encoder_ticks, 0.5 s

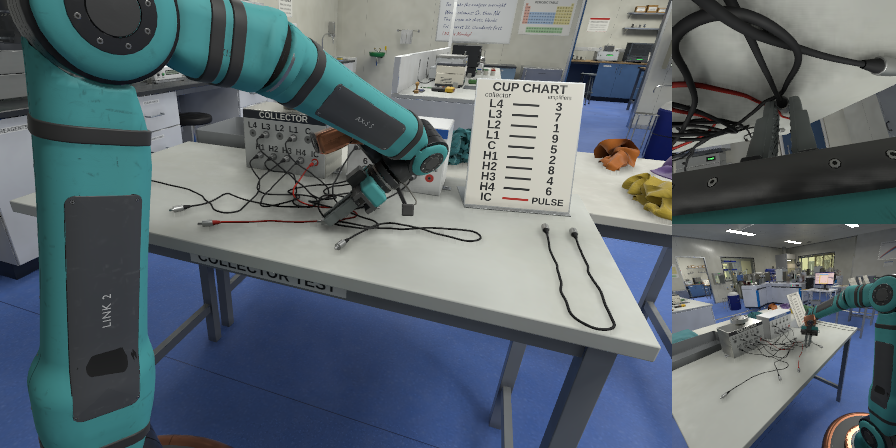R joints 31 5 111 30 102 -143, 531 -160 24, -23 70 -67, -95 -31 0, 13. Camera -182 -386 364, 86 26 -43, 30 -95 3
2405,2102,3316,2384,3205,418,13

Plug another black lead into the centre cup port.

2384,2032,3308,2539,3070,718,0
